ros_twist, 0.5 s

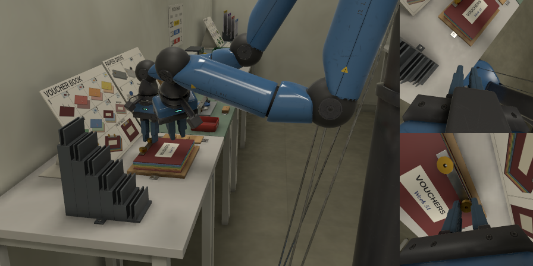R 543 -335 61, -1 0 -100, 90 -43 0, 23. L 445 -18 194, 0 -53 -85, -94 -28 18, 16. Base. Camera 415 933 533, -3 -94 -34, -100 3 0

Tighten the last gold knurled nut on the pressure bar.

right_twist: {linear: {x: 0.001, y: 0.000, z: -0.001}, angular: {x: -0.01, y: -0.01, z: -2.03}}
right_gripper: {position: 0.033}
left_twist: {linear: {x: 0.000, y: 0.000, z: 0.000}, angular: {x: 0.00, y: 0.00, z: 0.00}}
left_gripper: {position: 0.016}
cmd_vel: {linear: {x: 0.000, y: 0.000}, angular: {z: 0.000}}
